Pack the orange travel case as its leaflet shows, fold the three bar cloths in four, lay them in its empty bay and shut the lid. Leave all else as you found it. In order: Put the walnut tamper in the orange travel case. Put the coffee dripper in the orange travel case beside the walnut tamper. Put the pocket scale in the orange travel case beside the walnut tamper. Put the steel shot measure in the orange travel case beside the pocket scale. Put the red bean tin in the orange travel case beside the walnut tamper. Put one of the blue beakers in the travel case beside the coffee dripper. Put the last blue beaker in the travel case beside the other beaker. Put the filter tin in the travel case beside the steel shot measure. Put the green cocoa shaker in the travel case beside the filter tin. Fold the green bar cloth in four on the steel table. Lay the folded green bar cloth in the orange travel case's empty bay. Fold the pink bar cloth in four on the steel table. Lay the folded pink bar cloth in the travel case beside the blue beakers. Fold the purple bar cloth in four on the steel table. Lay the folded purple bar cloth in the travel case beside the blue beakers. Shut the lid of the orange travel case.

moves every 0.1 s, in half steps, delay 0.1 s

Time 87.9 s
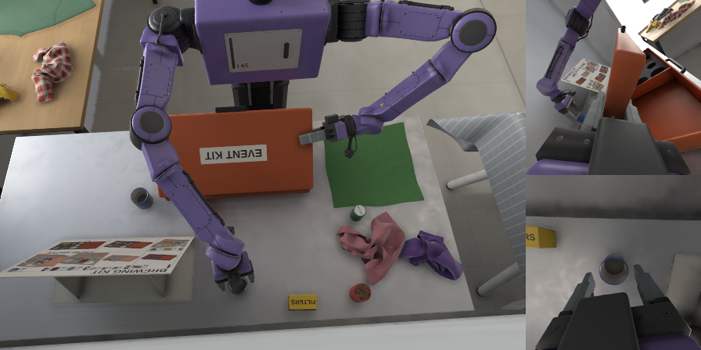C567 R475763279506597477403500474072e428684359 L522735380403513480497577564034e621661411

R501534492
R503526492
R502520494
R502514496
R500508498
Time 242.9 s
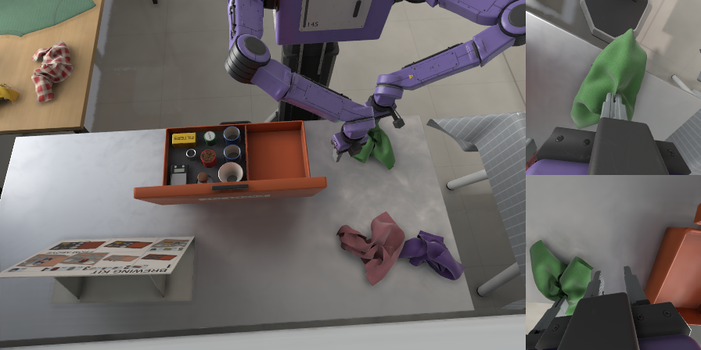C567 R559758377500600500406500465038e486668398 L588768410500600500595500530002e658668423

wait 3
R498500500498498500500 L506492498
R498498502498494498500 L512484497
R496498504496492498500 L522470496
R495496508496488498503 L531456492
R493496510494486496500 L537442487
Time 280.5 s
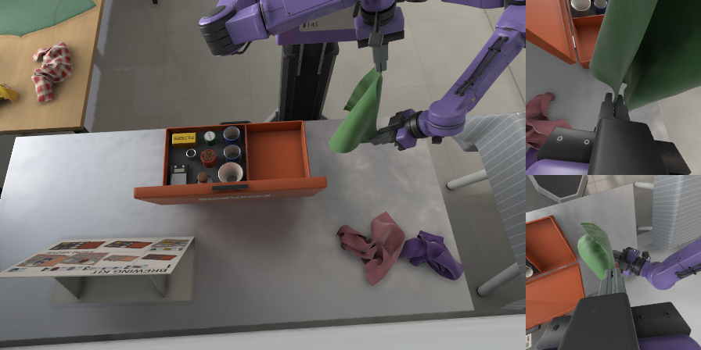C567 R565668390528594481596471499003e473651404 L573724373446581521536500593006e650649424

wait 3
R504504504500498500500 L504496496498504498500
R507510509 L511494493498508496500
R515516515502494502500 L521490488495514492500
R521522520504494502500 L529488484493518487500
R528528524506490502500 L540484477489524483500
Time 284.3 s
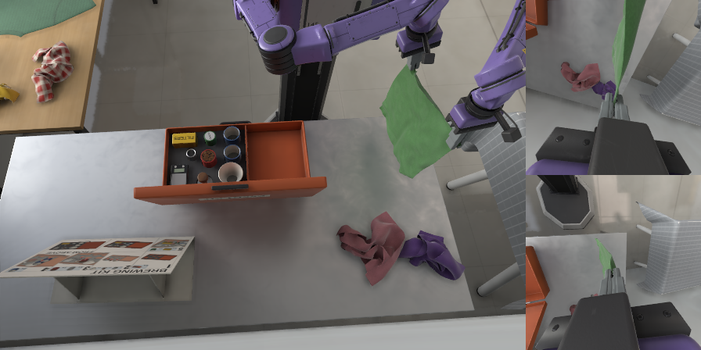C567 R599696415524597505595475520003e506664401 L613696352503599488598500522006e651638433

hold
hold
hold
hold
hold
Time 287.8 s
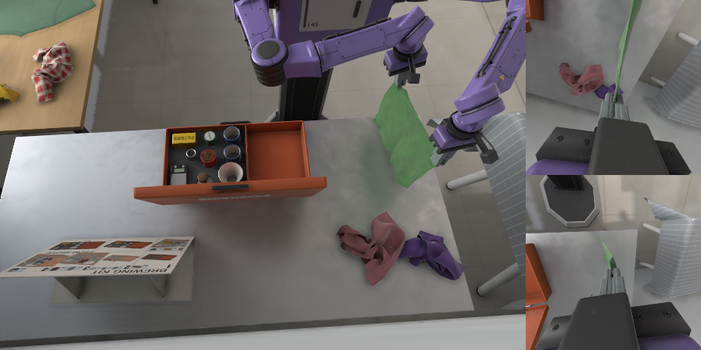C567 R592711410520598505596479520002e498673398 L606711346503599489598500522006e646644423

R445550490499500508500 L445548490
R445548490499500508500 L445546490
R445548490499500510500e458524497 L445548490500502502500e475510482
R444546492 L445548490e464520471
R444548492499498510500 L445546490e460524469
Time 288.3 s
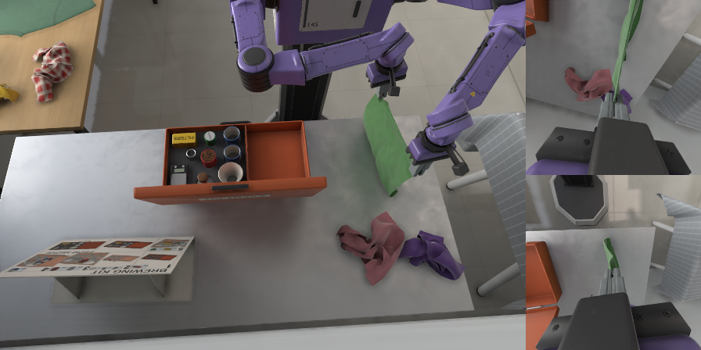C567 R581721408515599503597485520002e489678397 L595721344502599488598500521006e639646417

R445548490497500510500 L445548490500500500500
R445548490497500510500 L443546490
R445546490497500508500 L443546490
R445548490499500508500 L443546490
R444546492499500508500 L445546490
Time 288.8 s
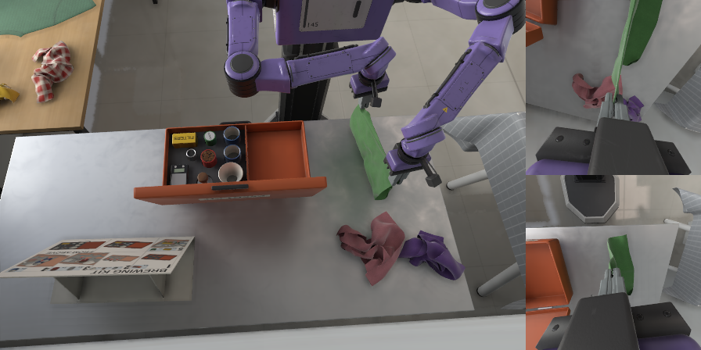C567 R570731405509600502597490521002e480682397 L583731341502599489598500521006e629652411

R442548492499500508500e453528508 L445548490
R445546490500500506500 L445548490
R445548490500500506500 L445548490
R445548490499500508500 L445548490
R445548490499500508500 L447546490
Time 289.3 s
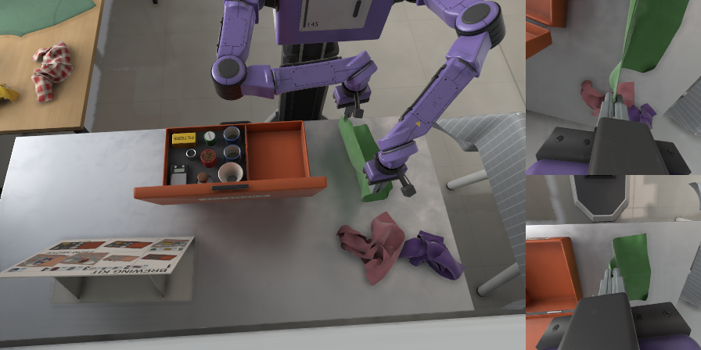C567 R559741403505600501598495521002e471687399 L572740339503599489598500521006e619658407

R450542492499500508500 L453542490
R456536493 L459536491
R466528495498500504500e475516510 L466528493
R474520496e483514509 L474520496
R486512499e490510505
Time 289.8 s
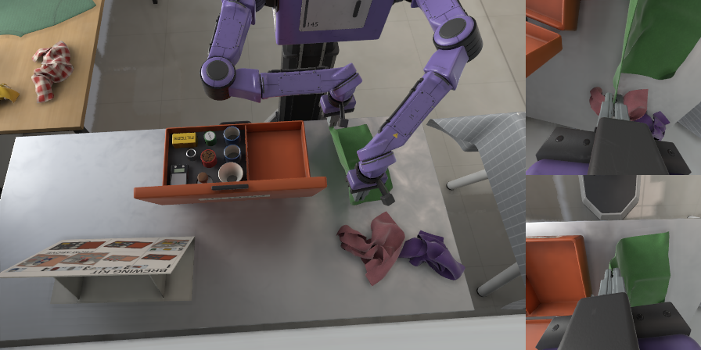C567 R549749401501600500598499521002e465690401 L563748337503599488598500521006e611664405

R494506500500500502500e496504502
hold
L500500500
hold
hold
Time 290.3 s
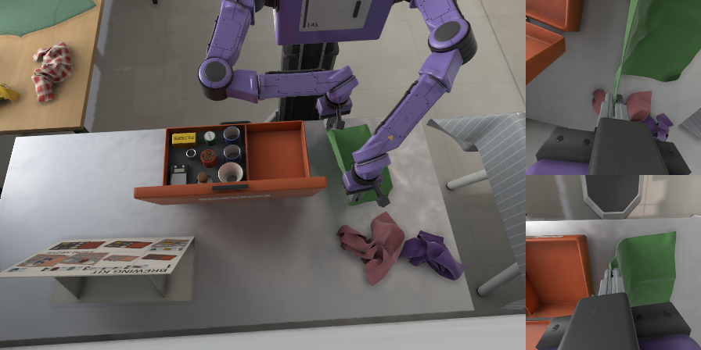C567 R548750401500600500598500521002e464691402 L562749337502599488598500521006e610665405

R506498502 L506500502
R512498505 L512500505500500502500
R523498508500500502500 L523500508500500504500
R531500512 L533502511500500506500e546492504
R543502515500498504500 L543504515500500506500e558490506
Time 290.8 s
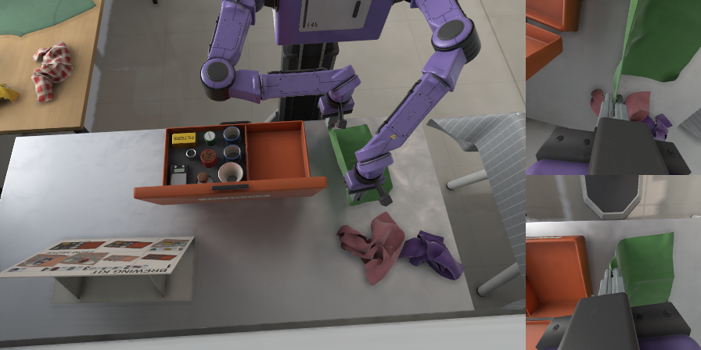C567 R551750402499600500598501521002e468690401 L564749338501599488598502521006e614664405

R549504516 L551508518499500508500
R553508516500498504500e561506489 L553510516497500508500
R555512516500500504500 L555514516497500510500
R555518514 L555518514497500510500
R553522512498500504500 L553522512499500510500
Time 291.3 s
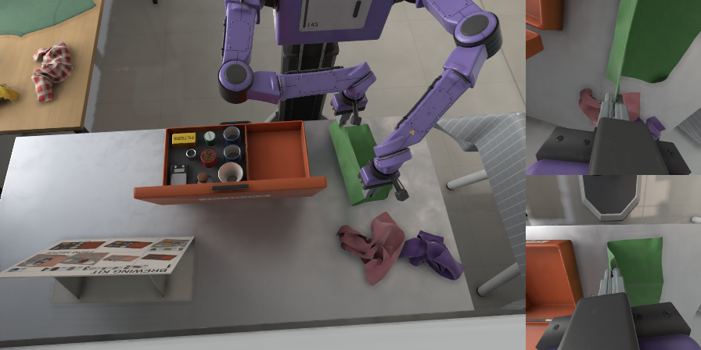C567 R561752405496600500598504521002e480691399 L575752341495599486597508521006e627662407

R551528512 L551528510499500512500
R549530512498500504500e558518502 L549530510501500512500
R547534510e556524506 L549534510501500512500
R547536510500500504500e554524508 L547534510501500514500
R545538509e551524510 L545538509501502514500
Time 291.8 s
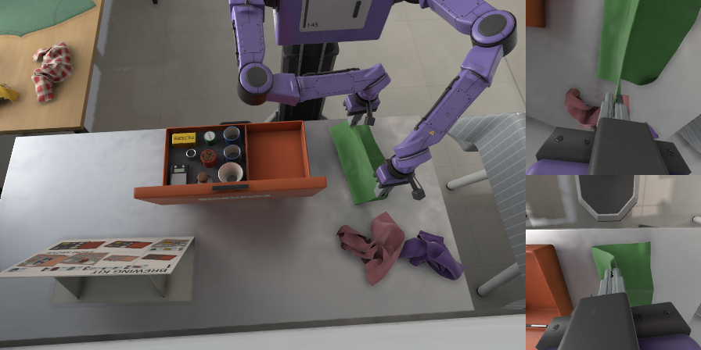C567 R572758408494600499598506521002e492694399 L585758344486598486596516521006e638665411

R543540509500500504500e551524512 L543540509501502516500
R541542509 L543542509501502514500
R539544509500500504500 L541544509501500516500
R537546509498500504500 L539544509501500514500
R535546509498500504500 L537544509501500514500
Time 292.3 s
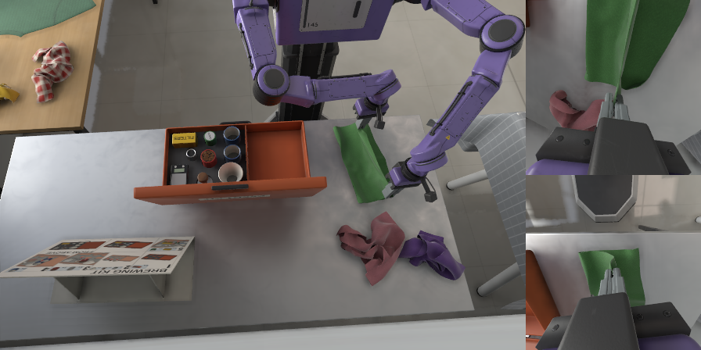C567 R580767409491600499597509521002e503699402 L594767346476596487594527521006e647673414

R531542508498500504500e541526521 L533542509501502512500
R528536506 L528536506501502512500
R522528506500500502500 L522528504
R514522503500500502500 L516522503500500506500
R508514503
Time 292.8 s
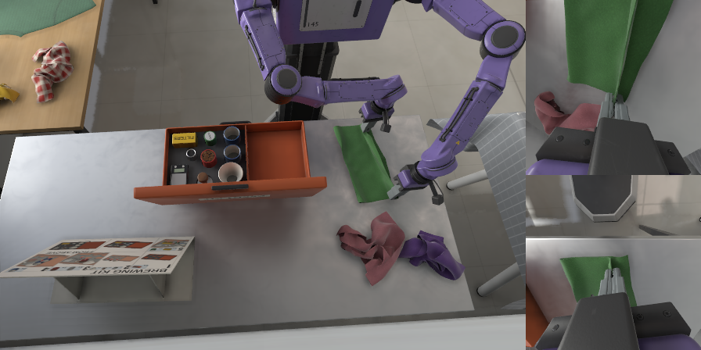C567 R586774411489599498597512521002e510703406 L599774347469594488592533520006e651679417

hold
L500502500500500502500
hold
L500500500
hold
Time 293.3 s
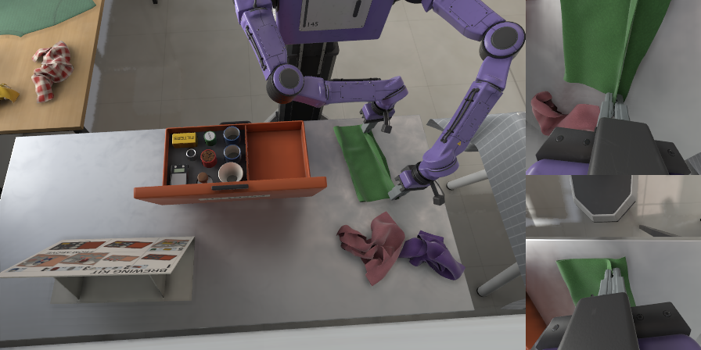C567 R586775411488599498597512521002e511703406 L600775347467594488592535520006e652680417

hold
R494494500 L494494500500500498500
R488486497500500498500 L486486497498500496500
R478476496 L476476494499500492500
R468468494502500496500 L467468491497498488500
R456460493502500494500e444484478 L457458491497498486500e471464480
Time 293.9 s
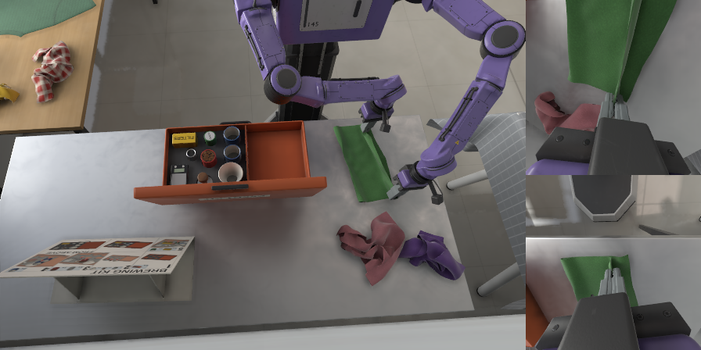C567 R583772410490599498597511521002e507701404 L597772347471595487593531520006e650676416

R449452490503500492500e432480477 L449452490497498484500
R443450490503500492500e427478478 L443450490497498482500
R441450487502500494500e425476482 L441450487497498482500
R439452487502500496500e427476486 L437452487499500484500
R437454487500500496500e425476490 L435454487499500486500
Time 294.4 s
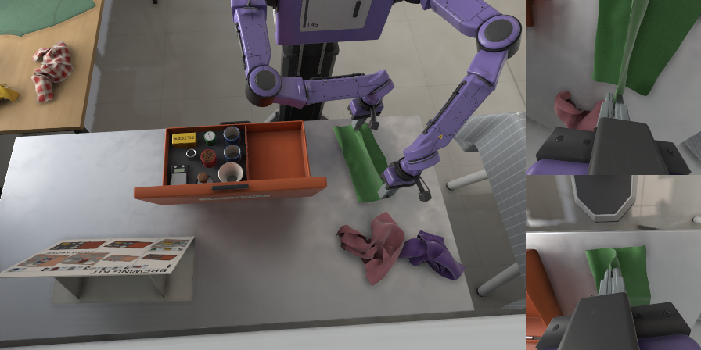C567 R572762408495600499598505521002e492697400 L586762344483597485596520521006e640668411

R433458487500500496500e422476494 L433458487501500486500
R431462487e422478498 L433460487501500486500
R431462487502500496500 L431462487503500488500
R433464487 L431462487503500488500
R443468490 L443468490503500490500
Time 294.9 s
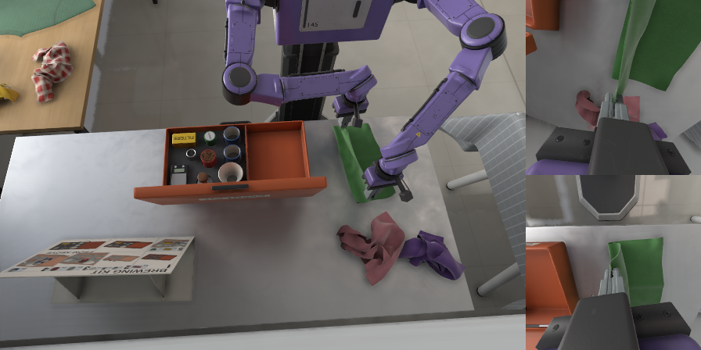C567 R559754405498600500598502521002e476692399 L572754341492599486597511521006e626664407

R455474491500500498500 L458474495501500492500
R476484496500500500500 L482484499
R496494500 L504494500
R520508504500500504500e524508496 L528508506500500502500
R540520507 L549520510500500504500
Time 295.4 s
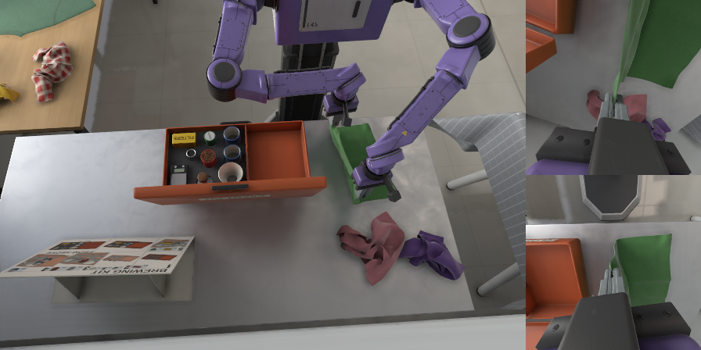C567 R554751404499600500598501521002e471690400 L568751340495599487597508521006e621663406

R553530510500500506500 L561530513499500508500
R559536513498500506500 L567536513499500512500
R561542513497500508500e576522498 L565542513499500514500
R559546513497500508500 L565546513501500516500
R555550512497500508500 L561550513501502516500e569540519
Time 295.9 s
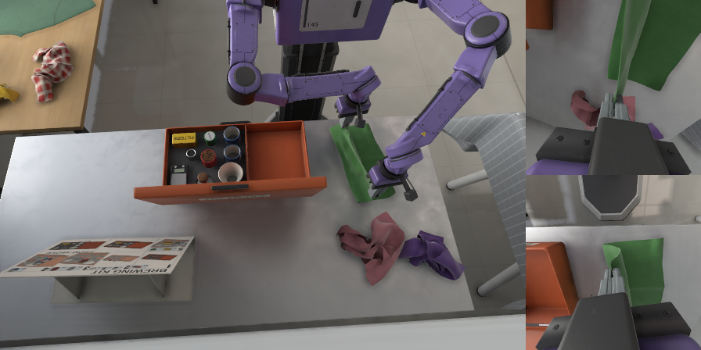C567 R565758406493600499598507521002e486694399 L581758343487598486597515521006e634665409

R551552510497500510500 L557554512503502518500
R549556512497498514500 L553556512502502520500
R547556510497498516500 L551556512502500520500
R541554509497500518500e583522522 L545552509501500518500
R535546509497500518500e574522526 L539546509501500516500
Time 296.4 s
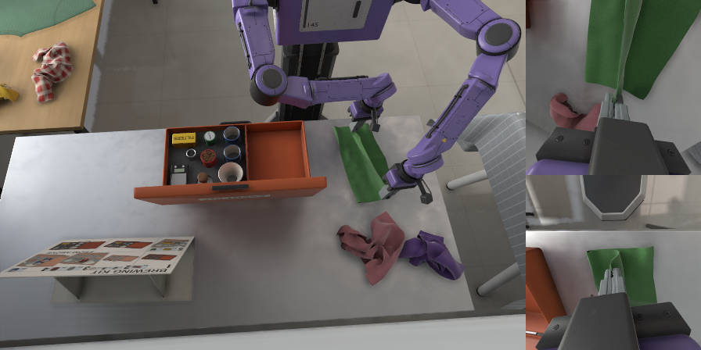C567 R575769408484599497596517521002e502698402 L592769346474596488594528521006e646675414

R526536506497500516500 L530536506499502514500
R518528505497500512500 L522528506
R510516503 L512516503500500506500
R506508502498500504500
hold
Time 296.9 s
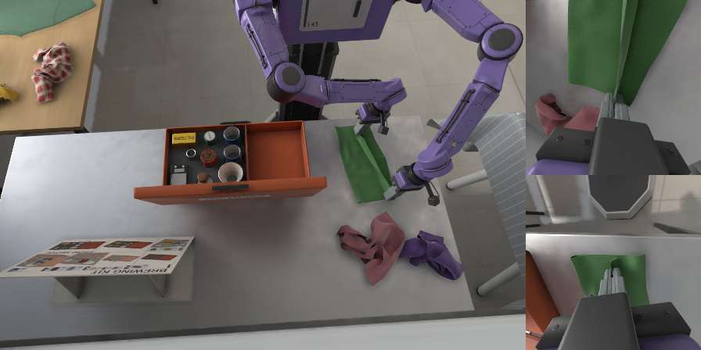C567 R579775409476597495595524520002e511700406 L596775347468594488592534520006e650680416

hold
R498500500
hold
R500500500500500500513 L500500500500500500512
R502500500
R504500500500500498511 L504500502500500500506
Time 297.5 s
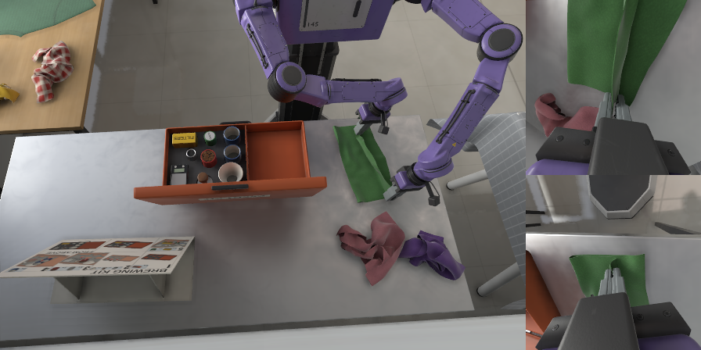C567 R579775409476597495595525520016e512700406 L596775347468594488592534520018e650680416

R508500503 L508500503500500498500
R512498503502500496504 L514498503502500496504
R516496503502500494500 L516492503503502492500
R518490503503500490504 L520484506505502488503
R518480503503500486500 L519476508507502485500
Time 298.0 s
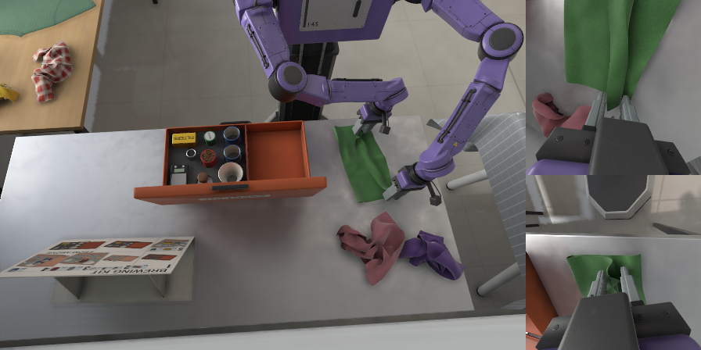C567 R581775409478597496595523521032e512700406 L599774347470595489593532520032e650678416

R514472501503502482500 L517468511509498481500
R508464497504506480500e465494485 L515464515512494479500
R501462492504512480503e457496485 L513462517511488481504
R493462489503518482500e451496484 L510466521511480483500
R485468485501526484500 L508472527511472487500
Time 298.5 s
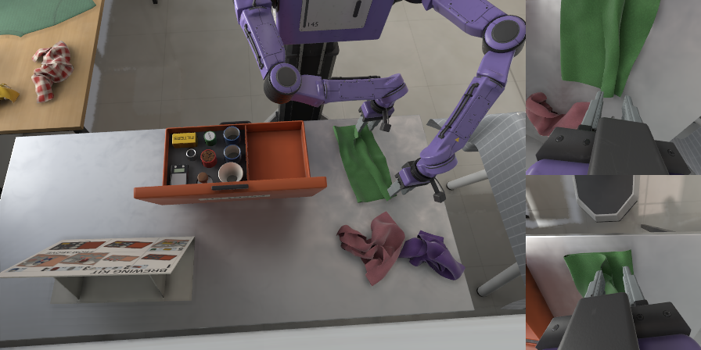C567 R583769409490599499598510517035e505699403 L602768350482598495595518525036e648670415

R477478482501534488500 L506482531511464491500
R473486480503540492503 L506490533511460493503
R470492478502544494500e459492491 L503494534508456495500e502474506
R468494477502546496500e460494493 L503494536508456495500e502476506
R468494477502546496500e460498495 L505494535508454495500
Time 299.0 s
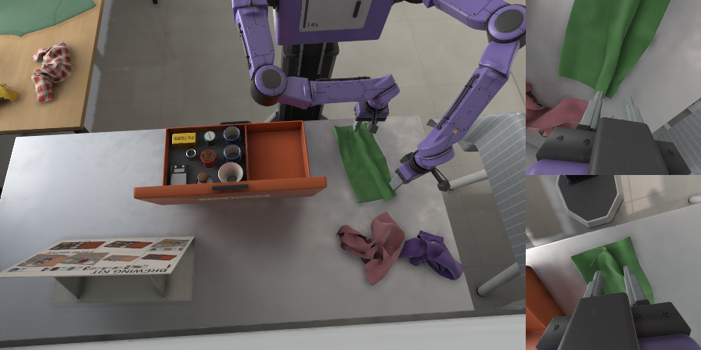C567 R579765405498600502600503492038e496697401 L603765356490599498586510550039e648664416

R468494477502546498504 L503494534508456495503
R468496477502546498500 L503496536508456495500
R468496475502546498500 L501496536508456495500
R468498475502546496500 L501498536508454495500
R472498474502546496500e464498499 L497500534506454496500
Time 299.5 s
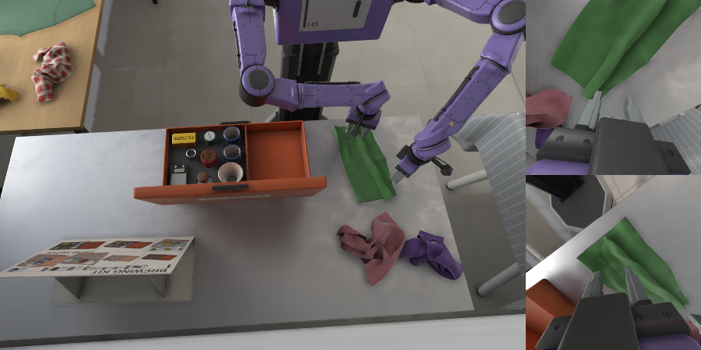C567 R572764400500600503592501460042e488695399 L604764363494600501566504575042e647658417

R476502470502548496500 L495504534506454498500
R482504467502548498500 L489508533504454498500
R487508461502548498500 L488510531504454500500
R491512457502546498500e490502501 L485514533502456500500e490486499
R493514455500546498500e494506502 L484514531502456502500
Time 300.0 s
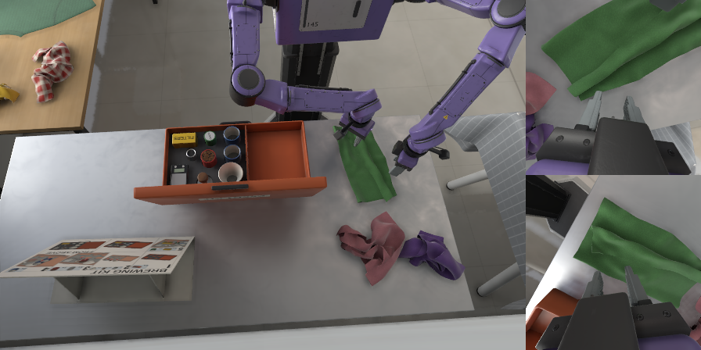C567 R568764394504600504573500432042e484695399 L602765370495600502537500593042e645654418

R496516454500546498500e500508502 L483516533502454502500
R498516454500546498500e500508502 L483514533502454502500
R498516452500546498500 L483514533500454502500
R498516452500546498500 L482514531500454502500
R497516456500544498500 L484514531500458502500
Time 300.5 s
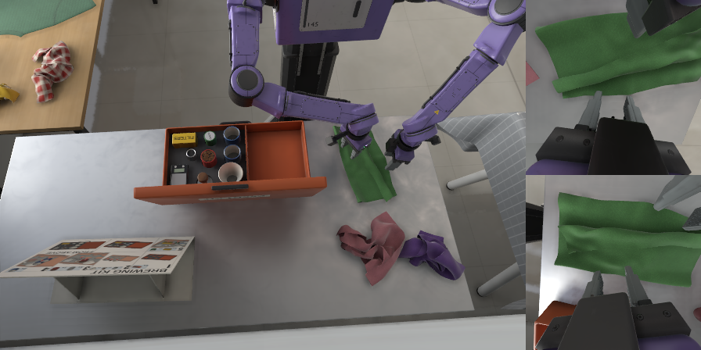C567 R568768384506600503547500412042e484696400 L599768377493600500506500600042e641650417

R497514460500540500500 L486514527502462502500
R498512468500532500500 L488510521502468502500
R500508474500526500500 L491508517502476502500
R499506482500518498500e502508502 L493504512500484500500
L498502506500492500500
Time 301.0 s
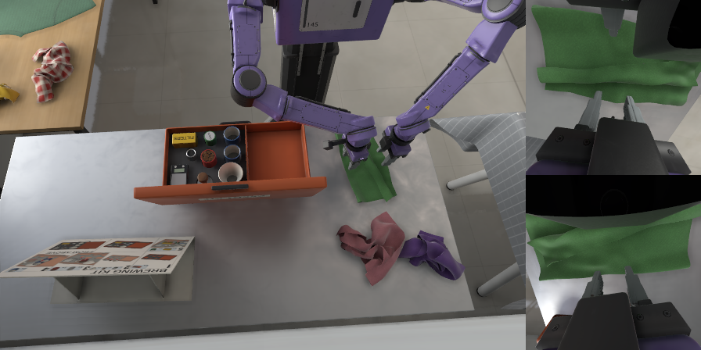C567 R567770377507600502524500403042e485696400 L596770381492600499481500598042e636647416

hold
R500500500500500500500
hold
hold
R500498504500504500500 L498500498500504500500
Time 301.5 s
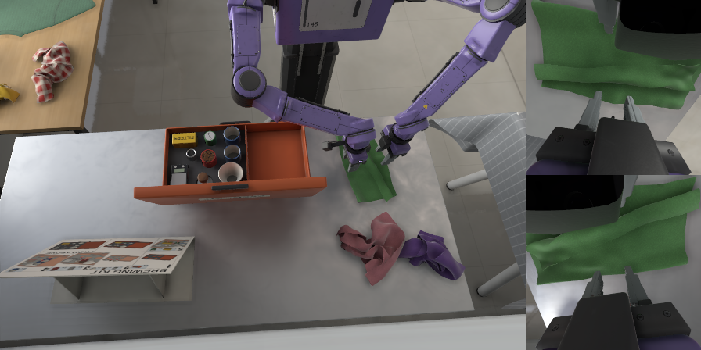C567 R567771376508600502521500402042e485697400 L596770382492600499479500598042e636647416

R497498510500510500500 L495498492500510500500
R495496516500518502500 L491496485500518498500
R494496520500526502497 L490494479498526498497
R494496526502534502500 L488494473498534498500
R494494532502540502500e490490497 L486492467498540498500
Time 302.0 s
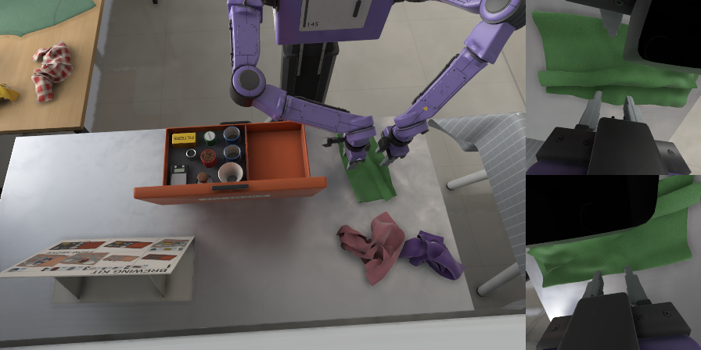C567 R567770378507600501511500401039e484695399 L595770379493600499490500599039e636649415

R493494536502544502500e486492499 L485490463498544498500
R493492538500546502500e490490497 L485490463498546498500
R493494538500546502500e492486497 L483490461498546498500
R493494536502546504500e494484498 L483492463500546498497
R493494536502546504500e496484498 L483490461498546498500
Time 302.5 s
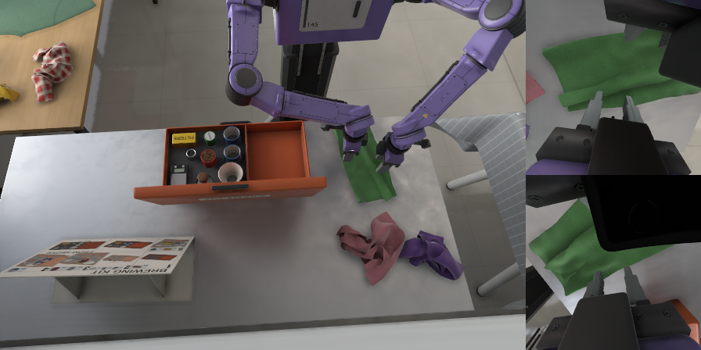C567 R565769385506600499479500402039e482693399 L592768372494600501521501598039e637654413

R493492536502546502497e494486498 L483492463498546496500
R491494537502546502500 L483492463498546496500
R491494537502546502500 L483492463498546496500
R493494538502546502500 L481494464498546498500
R493496538502546502500e500488498 L479496464498546498500
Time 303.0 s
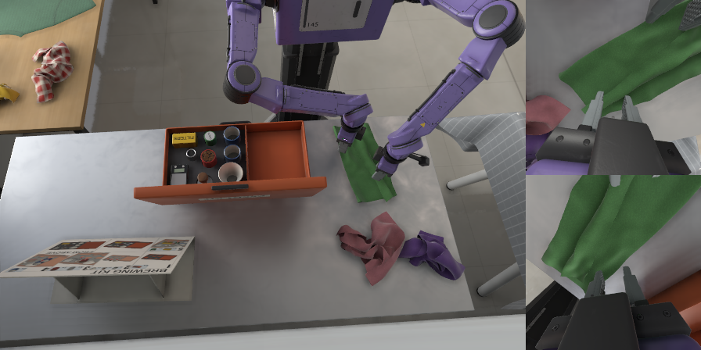C567 R564768393504600499449501414036e481689398 L588766364497600502552500586036e634659411

R495498536502546502500e502488498 L476500468498546498500
R495500536502548502500e504490498 L472502468498546500500
R495502536502548502500e506492498 L468504471498546500500
R495504536502546502500 L468506471498546500500
R495504536502546502500 L468506471496546500500
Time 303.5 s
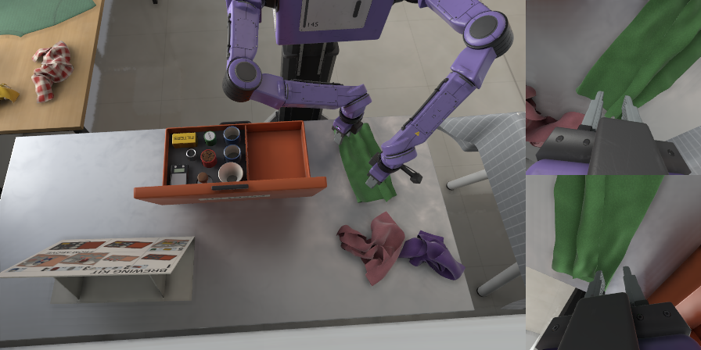C567 R562767400502600499423500436036e482687398 L583767357498600502577500564036e630665408

R495506536502546502500 L468510471496546500500
R495506536502546502500e506492498 L468508471496546498500
R495508534502544500500e502500500 L466510473498544498500
R498510532502540500500 L470512476498540498500
R496514528502536500500 L473516480498534500500
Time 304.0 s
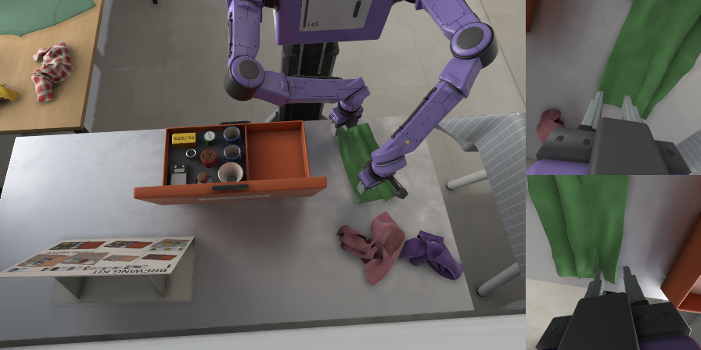C567 R561769407500600499407500463036e483686398 L577768351500600501593500536036e623671405

R498518522502528500500 L481520485498528500500
R499522516502520500500 L487524489498520500500
R499524510500512500500 L492526493e490528497
R500524506 L494526496
R500520502500502500500 L498520498500502500500
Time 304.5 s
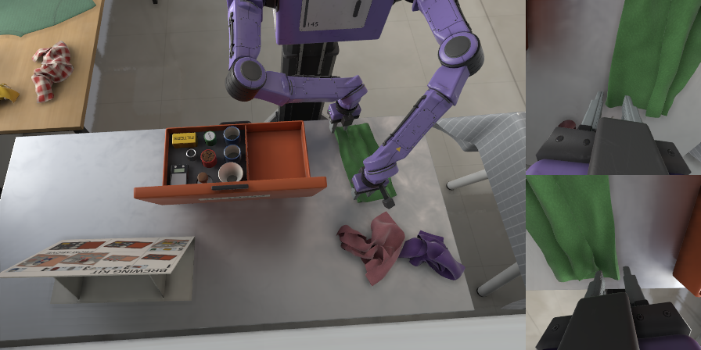C567 R561773411500600500402500480036e484687398 L573773348500600500598500520036e620677404

R500516500 L500516500
hold
R500506500
hold
L500500500
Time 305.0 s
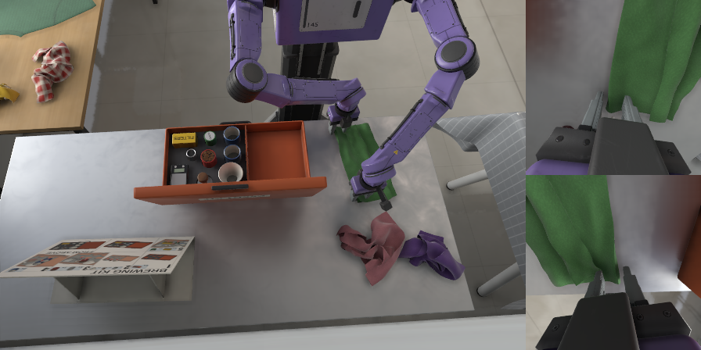C567 R561775411500600500402500480036e484688398 L573775348500600500598500520036e619679404

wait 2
R496500500 L500502500
R492502497 L500504500
hold
R494502498
hold
